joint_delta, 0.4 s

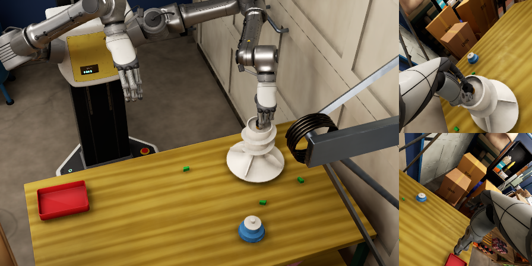R joints 118 39 -58 68 -100 102 -127, 614 12 527, 0 0 -100, 100 0 0, 104, tips 9 -10 133, 25 112 135, 7 113 135, -11 113 131. L joints 62 98 -59 114 91 -50 18, 605 461 218, -1 0 -100, -95 31 1, 11, tips 15 -32 134, 17 -72 135, 7 -47 71, -11 -45 62. Torso joints 631. Base. Camera 1828 -244 1544, -66 26 -70, 35 94 1

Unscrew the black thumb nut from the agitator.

R500501500501500500500500 L497500495540371465715489t501490498i501506499m500499497r500499498 B500500500
